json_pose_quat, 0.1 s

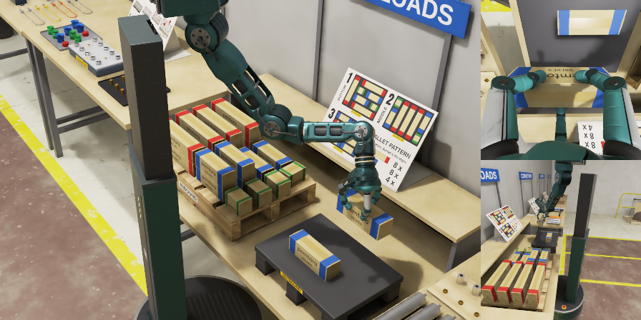R 445 -353 332, 0 0 -100, 25 97 0, 64, tips 0 -36 151, 30 17 151, -44 25 153. Base. Camera -377 -1626 1520, 27 78 -56, 94 -33 -1
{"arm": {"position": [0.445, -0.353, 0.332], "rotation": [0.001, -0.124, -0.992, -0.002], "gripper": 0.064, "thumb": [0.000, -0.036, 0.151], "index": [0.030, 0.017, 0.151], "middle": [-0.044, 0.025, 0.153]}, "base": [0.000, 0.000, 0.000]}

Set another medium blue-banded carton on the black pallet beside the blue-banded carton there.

{"arm": {"position": [0.428, -0.385, 0.336], "rotation": [-0.002, -0.120, -0.993, -0.001], "gripper": 0.049, "thumb": [0.000, -0.028, 0.149], "index": [0.016, 0.009, 0.146], "middle": [-0.017, 0.010, 0.146]}}
